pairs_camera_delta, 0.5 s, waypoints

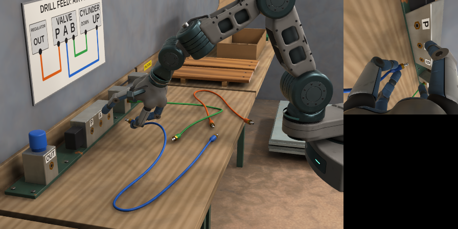R -108 11 1440, -44 65 62, -3 -70 72, 91, tips 0 -22 157, 89 0 157, 0 89 157, -11 0 152. Base. Camera 1445, -1 -94 -35

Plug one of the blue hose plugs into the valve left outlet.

position x=-25 y=+10 z=-11 rotation rx=-3.8 ry=-21.5 rz=-15.4 grip=-15 thumb thumb_x=+0 thumb_y=+31 thumb_z=-19 index index_x=+0 index_y=+0 index_z=+0 middle middle_x=+0 middle_y=+0 middle_z=+0 ring ring_x=+33 ring_y=+0 ring_z=-28 | base forward=+0 left=+0 turn_left=+0.0
